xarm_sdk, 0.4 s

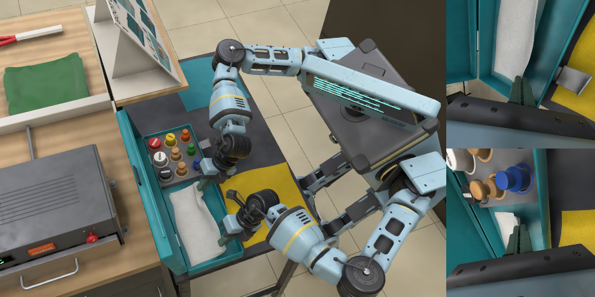R 594 -53 42, 51 1 -86, -86 0 -51, 2. L 597 143 42, 51 0 -86, -86 0 -51, 2. Base. Camera 833 585 1278, -24 -51 -83, -93 37 5
right.set_servo_cartesian([593.7, -53.4, 42.4, -149.6, 0.3, -89.6])
right.set_gripper_position(16)
left.set_servo_cartesian([597.2, 143.5, 42.0, -149.5, 0.1, -90.1])
left.set_gripper_position(16)
base.move(0.0, 0.0, 0.0)

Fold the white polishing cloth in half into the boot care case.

right.set_servo_cartesian([587.6, -53.5, 38.2, -149.9, 0.0, -89.6])
right.set_gripper_position(23)
left.set_servo_cartesian([591.4, 143.4, 38.0, -149.5, 0.2, -90.2])
left.set_gripper_position(23)
base.move(0.0, -0.1, 0.0)
